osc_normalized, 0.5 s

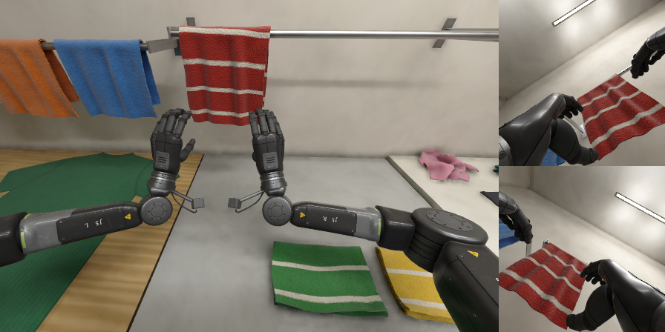R 611 -8 458, 98 19 12, -13 5 99, 74, tips 15 2 124, 21 91 125, 4 92 125, -13 92 122, -28 93 108. L 611 171 458, 97 -21 11, 13 5 -99, 74, tips 15 -2 124, 21 -92 125, 4 -91 125, -13 -92 122, -28 -94 107. Base. Head 0 30. Camera 151 6 680, 80 0 -60, 0 -100 0

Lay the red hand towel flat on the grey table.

[0.073, 0.016, -0.063, 0.000, -0.163, -0.023, -0.55, 0.000, 0.000, 0.000, 0.000, 0.000, 0.000, 0.000, 0.000, 0.000, 0.000, 0.000, 0.000, 0.000, 0.000, 0.000, 0.077, -0.009, -0.043, -0.014, -0.163, -0.016, -0.55, 0.000, 0.000, 0.000, 0.000, 0.000, 0.000, 0.000, 0.000, 0.000, 0.000, 0.000, 0.000, 0.000, 0.000, 0.000, -0.001, -0.002, 0.000, 0.000, 0.000]
